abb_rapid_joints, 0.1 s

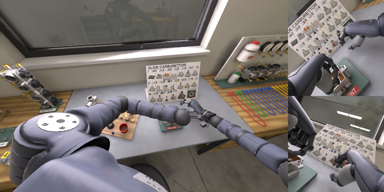R joints 65 22 -106 56 29 33 60, 625 24 47, 12 68 -72, 49 59 64, 23, tips 15 28 124, 23 65 125, 6 66 125, -10 41 66, -22 39 59. L joints 49 19 -76 105 13 -107 99, 497 55 57, 4 2 -100, -88 -48 -5, 0, tips 17 -40 106, 20 -50 107, 7 -45 63, -10 -43 56, -22 -42 51. Torso joints 722. Base. Head 32 48. Camera 116 43 632, 56 36 -74, 54 -84 0
T_ROB_R: MoveAbsJ [65.4,21.7,-105.8,56.4,28.7,33.1,59.6], vmax, fine, tool0;
T_ROB_R: g_MoveTo 23.0;
T_ROB_R: Set_thumb [14.9,27.8,124.1];
T_ROB_R: Set_index [23.3,65.4,125.2];
T_ROB_R: Set_middle [6.0,66.1,125.1];
T_ROB_R: Set_ring [-9.9,40.5,66.1];
T_ROB_R: Set_little [-21.6,38.6,59.2];
T_ROB_L: MoveAbsJ [49.0,19.0,-76.3,105.1,12.6,-106.7,98.5], vmax, fine, tool0;
T_ROB_L: g_MoveTo 0.0;
T_ROB_L: Set_thumb [17.0,-40.2,105.8];
T_ROB_L: Set_index [20.3,-50.0,106.9];
T_ROB_L: Set_middle [6.6,-44.8,62.7];
T_ROB_L: Set_ring [-9.8,-42.8,56.3];
T_ROB_L: Set_little [-22.2,-42.0,50.9];
Set_torso [722.3];
Set_base [0.0,0.0,0.0];
Set_head [32.4,48.0];

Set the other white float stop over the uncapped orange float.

T_ROB_R: MoveAbsJ [65.4,21.6,-105.8,56.3,28.7,33.1,59.5], vmax, fine, tool0;
T_ROB_R: g_MoveTo 22.8;
T_ROB_R: Set_thumb [15.0,27.5,124.2];
T_ROB_R: Set_index [23.4,64.7,124.8];
T_ROB_R: Set_middle [6.0,65.4,125.0];
T_ROB_R: Set_ring [-10.0,40.8,66.2];
T_ROB_R: Set_little [-21.3,38.5,59.1];
T_ROB_L: MoveAbsJ [49.1,19.1,-76.1,105.3,12.7,-107.0,98.4], vmax, fine, tool0;
T_ROB_L: Set_thumb [18.3,-45.9,102.5];
T_ROB_L: Set_index [20.6,-44.9,104.0];
T_ROB_L: Set_middle [6.6,-44.8,62.6];
T_ROB_L: Set_ring [-9.8,-42.6,57.0];
T_ROB_L: Set_little [-22.0,-42.0,50.8];
Set_base [-0.1,0.0,0.0];
